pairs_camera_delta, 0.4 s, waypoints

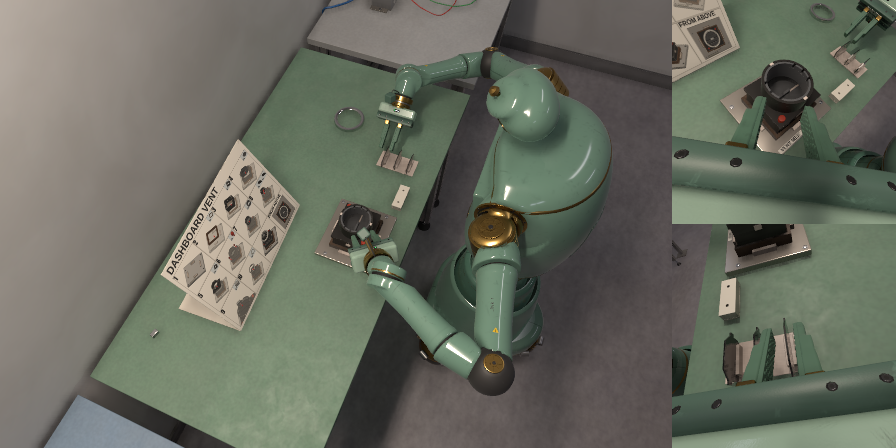R 157 -242 1663, -30 94 14, -92 -33 23, 22. L 71 36 1384, -20 -41 89, 96 -26 9, 40. Base. Camera 1406, -4 -49 -87

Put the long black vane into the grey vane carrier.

R: position x=-1 y=+14 z=+14 rotation rx=-0.1 ry=+0.2 rz=+0.4 | L: position x=+0 y=+0 z=+0 | base forward=+0 left=+0 turn_left=+0.0
